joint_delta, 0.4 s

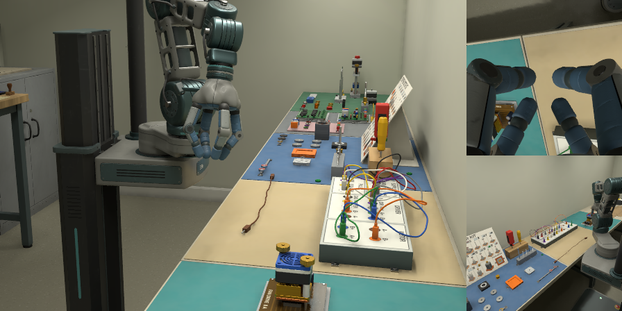R joints 51 -9 -25 138 26 57 -97, 264 -352 212, -7 -27 -96, 85 49 -20, 32, tips 0 -26 158, 25 0 158, 0 25 157, -25 0 158. Torso joints 556. Base. Camera 492 -1611 525, -14 96 -24, 99 14 1

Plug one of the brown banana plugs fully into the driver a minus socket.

R464448483522570487354501i499500499m500500499r500500500 B500500500
